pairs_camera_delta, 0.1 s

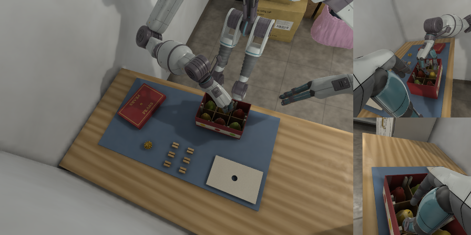R 231 -59 957, 32 31 90, 48 76 -43, 19, tips 22 30 153, 22 85 155, 9 54 91. L 469 -84 746, -11 18 98, 97 -18 14, 119, tips 21 14 152, 30 -130 154, 6 -130 154. Base. Camera 965, -13 -43 -89

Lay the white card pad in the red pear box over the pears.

R: position x=-4 y=-13 z=-26 rotation rx=+0.0 ry=+0.0 rz=-0.1 grip=+1 thumb thumb_x=+0 thumb_y=+0 thumb_z=+0 index index_x=+0 index_y=+1 index_z=+0 middle middle_x=-1 middle_y=+0 middle_z=+2 | L: position x=+0 y=+0 z=+0 thumb thumb_x=+0 thumb_y=+0 thumb_z=+0 index index_x=+0 index_y=+0 index_z=+0 middle middle_x=+0 middle_y=+0 middle_z=+0 | base forward=+0 left=+0 turn_left=+0.0
